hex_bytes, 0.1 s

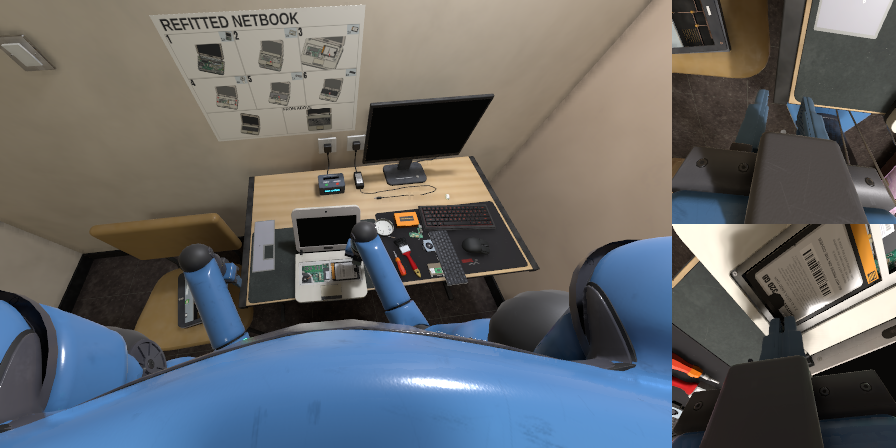R 81 821 307, -1 100 0, -95 -1 30, 3. L -348 759 207, -1 100 0, 100 1 7, 34. Base. Head -5 60. Camera 1614, 0 87 50, 100 0 0

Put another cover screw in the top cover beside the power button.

800800800800800800E67800800800800800800A30800800800800800
